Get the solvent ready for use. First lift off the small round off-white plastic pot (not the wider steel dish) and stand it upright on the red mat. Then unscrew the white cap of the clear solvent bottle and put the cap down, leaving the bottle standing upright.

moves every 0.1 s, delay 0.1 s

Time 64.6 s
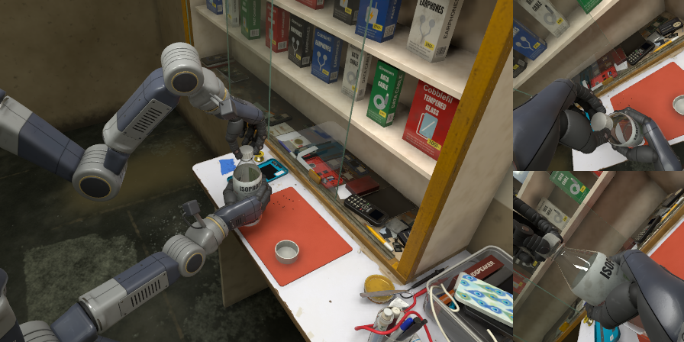C539 R494648424508493599599492491032t516525622i520575624m505569622r488571620l472579608e410653321 L494622416501600500421501439022t515472624i522435626m504434625r487441622l472439609e419627403

R500499499500508500500 L500499500500464500500
R500500499500508500500 L499500500500464500500
R500500499500508500500 L499500500500464500500
R500500500500508500500e481488525 L499499501500464500500e514474477
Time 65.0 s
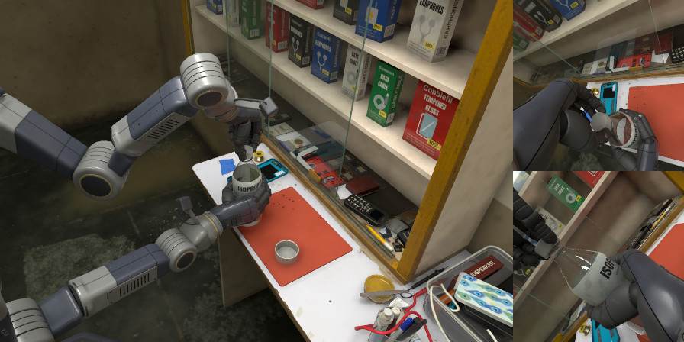C539 R495648424520493598598492480032t516524622i520575624m505569622r488571620l472579608e401651330 L494622416501600500464500407022t515472624i522435626m504434625r487441622l472439609e424621398

R500500500501508500500 L499499502500464500500e513469466
R500500499501507501500e485486524 L499499500500466500500e511463465
R501500499500506501500 L499500499500472500500e510463473
R500500500500505500500 L499500500501478500500e508468485
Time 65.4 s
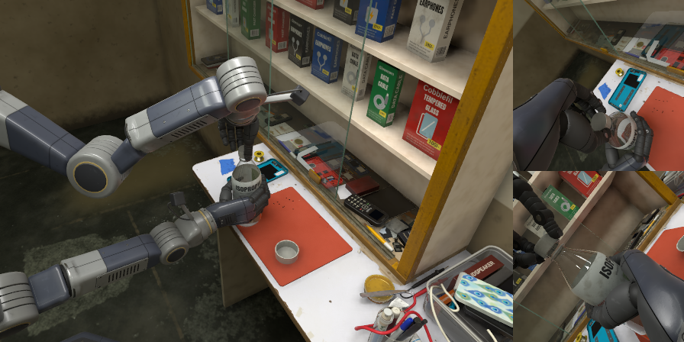C539 R496648424531493595595492469032t516524622i520575624m505569622r488571620l473580608e393645340 L494622417501600500518500402022t516472624i522435626m504434625r487441622l472439609e430608385

L499498500501486500500e505477493
L499495500
R500500500 L499491500t503478493i498515495m501507497e501492498
L499489500e501490496
